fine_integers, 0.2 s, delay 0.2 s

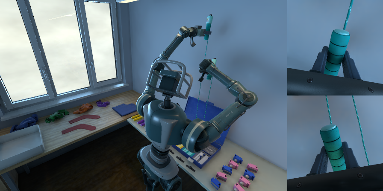R 491 12 730, 84 23 -49, -26 96 -1, 30. L 547 124 1005, 97 -25 -5, 25 97 -1, 30. Base. Camera -538 -521 1064, 54 72 -44, 79 -61 -1
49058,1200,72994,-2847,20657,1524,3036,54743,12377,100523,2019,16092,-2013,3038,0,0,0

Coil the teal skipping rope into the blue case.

48407,1017,67780,-2961,21596,1457,0,54664,11722,100494,2014,16088,-2016,68,0,22,1
